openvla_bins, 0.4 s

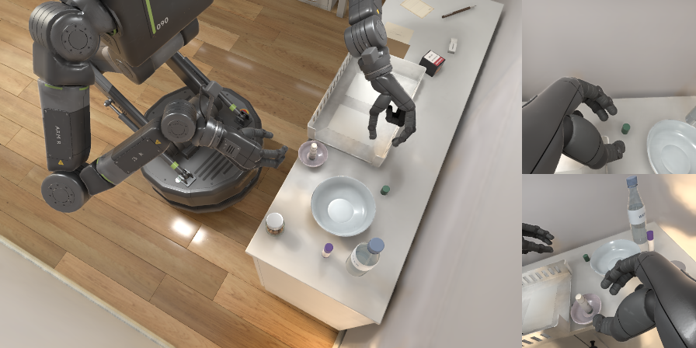R 31 -70 853, 69 -15 71, 55 75 -37, 35, tips 15 22 125, 24 72 126, 6 72 125, -10 40 66, -21 39 60. L 281 -84 841, -18 89 42, -95 -28 17, 35, tips 15 -21 124, 24 -72 125, 6 -71 125, -10 -40 66, -21 -39 60. Camera 880, -5 -42 -91

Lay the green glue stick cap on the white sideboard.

done
